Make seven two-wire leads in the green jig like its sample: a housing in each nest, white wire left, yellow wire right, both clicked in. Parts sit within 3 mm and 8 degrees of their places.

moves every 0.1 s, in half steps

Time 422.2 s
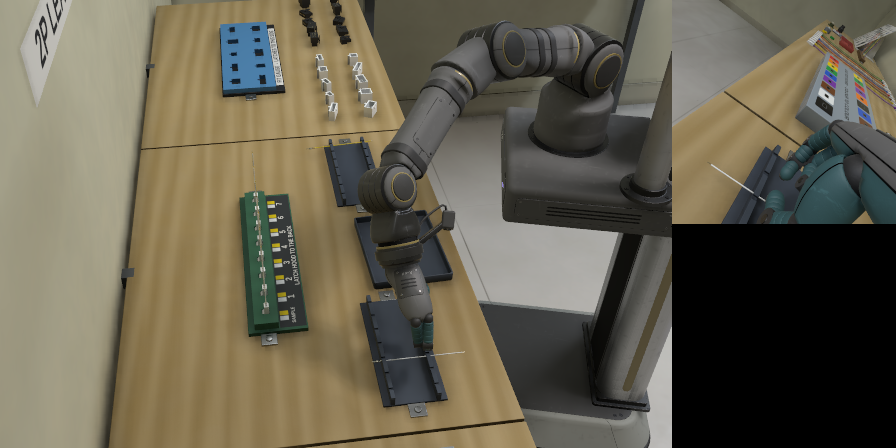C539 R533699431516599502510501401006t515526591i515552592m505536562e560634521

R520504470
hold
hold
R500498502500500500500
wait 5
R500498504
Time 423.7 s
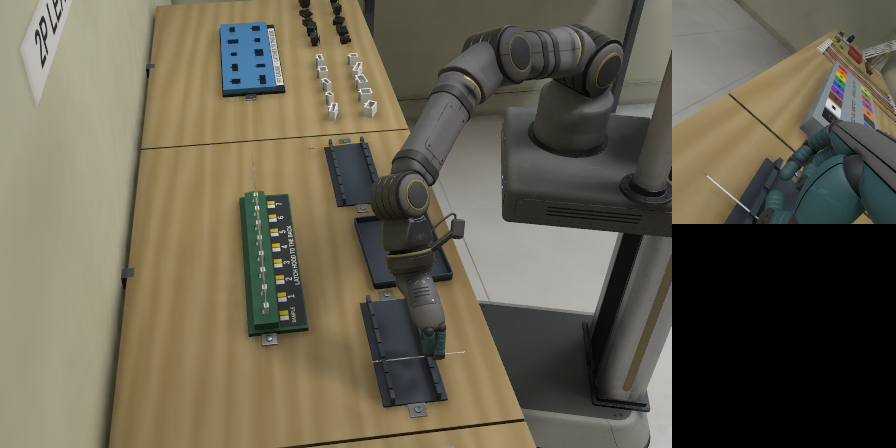C539 R534700428511599502515500401005t515527591i515552592m505536562e562635518

R466508503i501494500
R458508503t500503500i501494500
R454508502t500503499i501495499
R456508502i500496499
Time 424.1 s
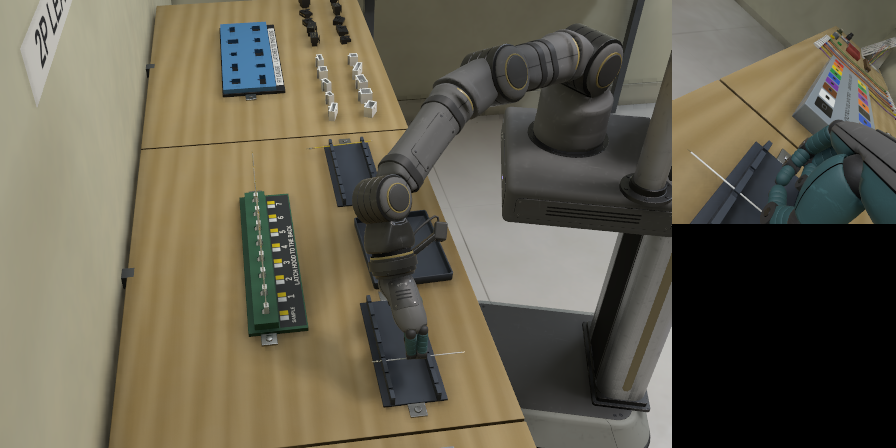C539 R529701428512599502515500401000t515531591i516546592m505536562e562643515

R466508503t500504500
R480506504e520574472
R492502505t500504500e517548483
Rt500502498i500497498
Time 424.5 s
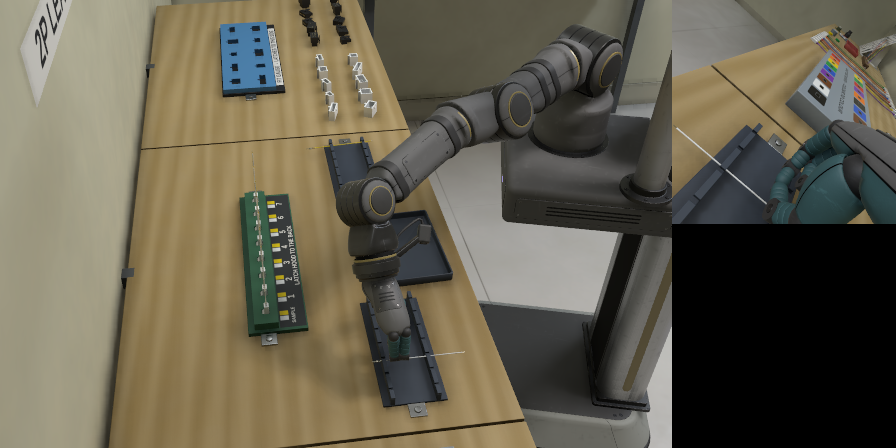C539 R523703429512599502514500401000t515534591i516544592m505536562e564656511

Ri501496498m500500498
Rm500500497
R500498502
Rm500500498
